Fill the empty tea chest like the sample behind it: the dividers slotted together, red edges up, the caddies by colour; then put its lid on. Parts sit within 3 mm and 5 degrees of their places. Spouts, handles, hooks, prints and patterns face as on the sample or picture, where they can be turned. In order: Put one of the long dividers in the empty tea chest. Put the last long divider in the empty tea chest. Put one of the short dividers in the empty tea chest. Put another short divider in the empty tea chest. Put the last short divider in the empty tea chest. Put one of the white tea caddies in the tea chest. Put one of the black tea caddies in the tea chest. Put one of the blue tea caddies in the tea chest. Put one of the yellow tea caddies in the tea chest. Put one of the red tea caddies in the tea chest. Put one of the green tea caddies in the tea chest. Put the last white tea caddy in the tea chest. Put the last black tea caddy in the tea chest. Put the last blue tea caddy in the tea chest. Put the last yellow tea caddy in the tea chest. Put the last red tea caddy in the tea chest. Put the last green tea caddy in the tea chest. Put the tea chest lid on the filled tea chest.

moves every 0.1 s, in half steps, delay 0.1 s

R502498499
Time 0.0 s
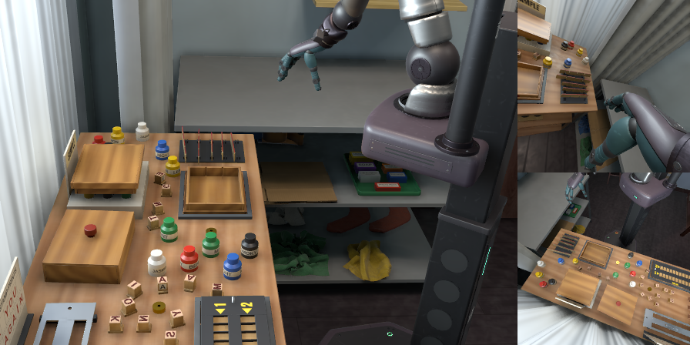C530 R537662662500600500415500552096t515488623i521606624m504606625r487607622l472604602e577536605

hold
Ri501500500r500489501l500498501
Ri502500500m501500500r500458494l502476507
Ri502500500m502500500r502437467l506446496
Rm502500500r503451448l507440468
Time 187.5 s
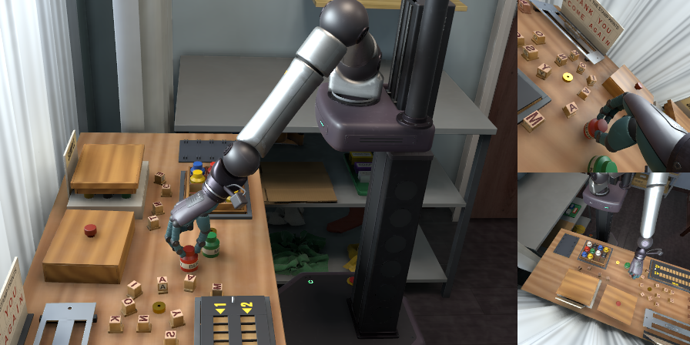C530 R473709528500600500403500474018t515531624i524563625m506564625r491540559l479540554e549590567

R501426535500492500500
R501420567500486500500
R499430601500482500500t502517495r499501499l500501499
R500452624500478500500
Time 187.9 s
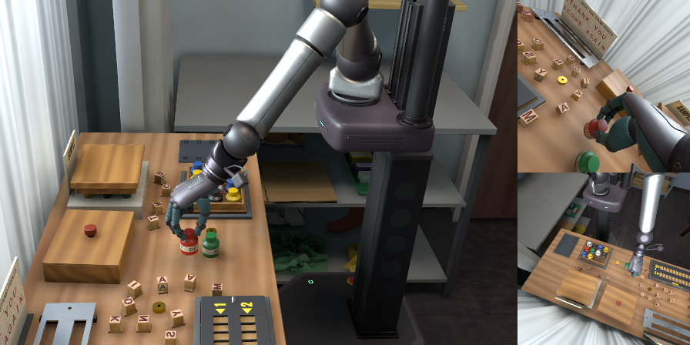C530 R473698535500600500405500469018t515531624i524563625m506564625r490541557l479541552e549579575

R499472641500476500500
R501486647500474500500r500501499
R501494649500474500500
R501498649500474500500e461470561
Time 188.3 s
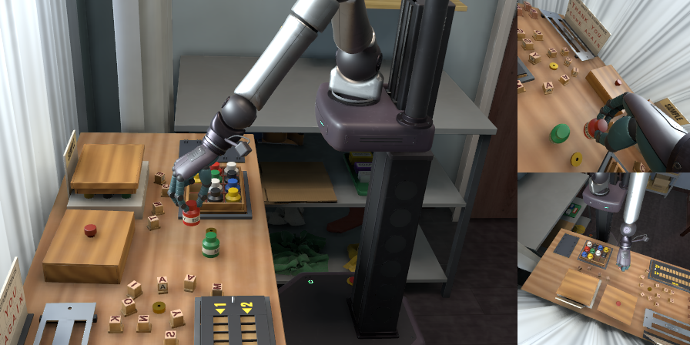C530 R472695557499600500410500457018t515531624i524563625m506563625r490542556l478541551e545571585

R501498649499474498500e457476562
R500498651499476498500e451480564
R500498651499476498500
R502502642500476500500
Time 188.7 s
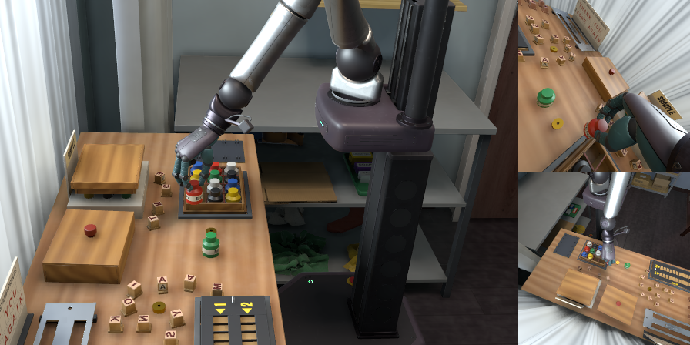C530 R472695579500600500416500445018t515531624i524563625m506563625r490542556l478541551e538568595

R502504630500480500500
R503512602500484500500
R503520568
R501524537
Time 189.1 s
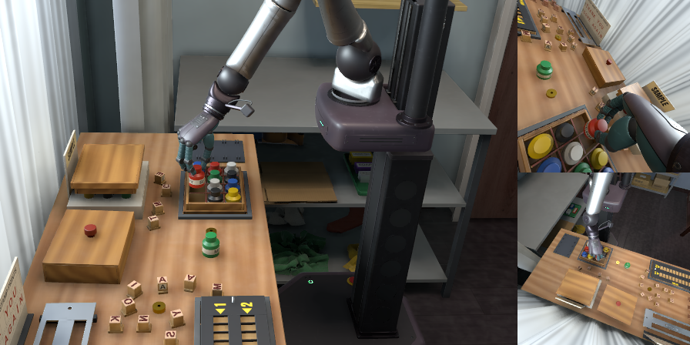C530 R472696596500600500422500437018t515531624i524563625m506563625r490542556l478541551e531568601

R501516516500498500500
R501508508
hold
hold
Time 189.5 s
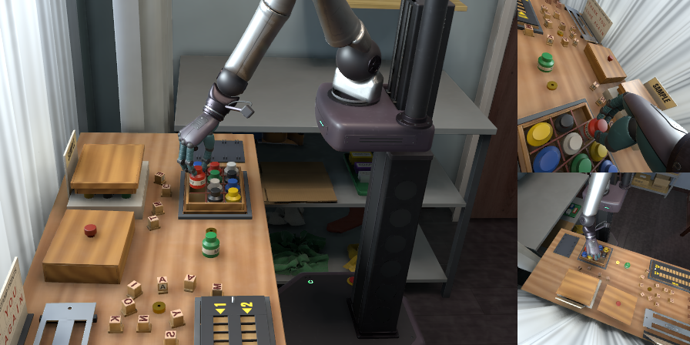C530 R472699598500600500423500437018t515531624i524563625m506563625r490542556l478541551e528570601

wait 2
R503504501501500502500
R503508503501500504500
R503514503
R503518503
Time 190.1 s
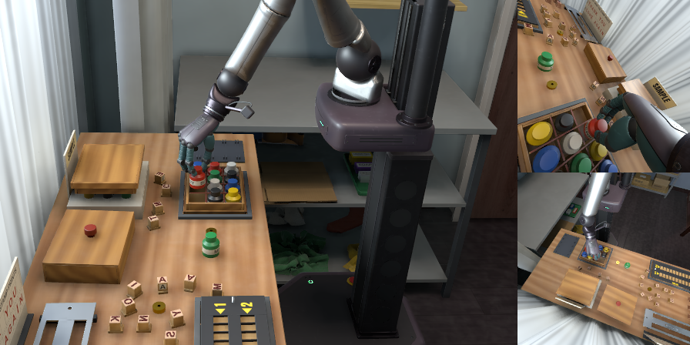C530 R472700598499600500423499437018t515531624i524563625m506563625r490542556l478541551e528571600

R501524504
R501530504
R501534504e479536473
R503536501e480536471
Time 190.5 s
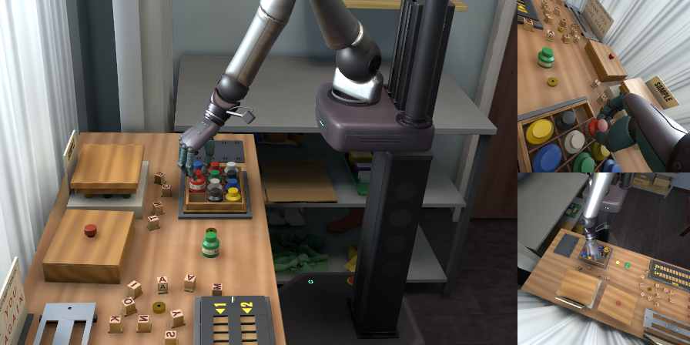C530 R472703599498600501423499437018t515531624i524563625m506563625r490542556l478541551e525574597

R503530501e484532476
R503522501e486524483
R501512502e491514490
R501506502e494508496
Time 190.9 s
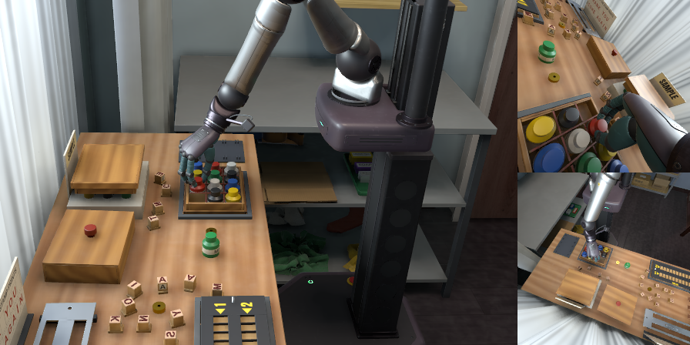C530 R472708599498600501422499437017t515531624i524563625m506563625r490542556l478541551e523579594

Re497504499
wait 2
Rt501509498i499496499m500496498
Rt500499500i500499500m500499500
Rt500498500i500502500m500502500
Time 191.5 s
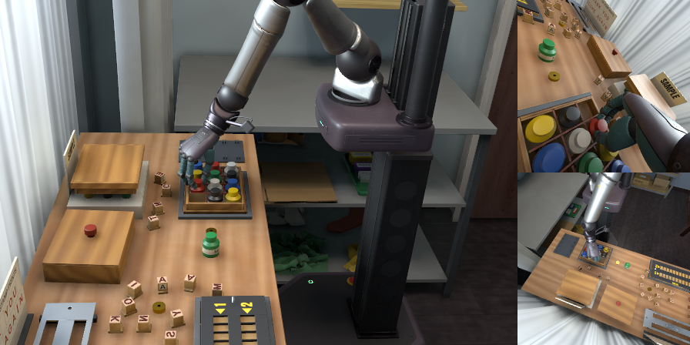C530 R472709599498600501423499437018t515530625i524563625m506564625r490542556l478541551e522579594

Rt500496500i500504500m500504500
Rt500494500i500507500m500507500r500499502l500499502
Ri500505500r500499504l500499504
Rt500497500m500503500l500499503
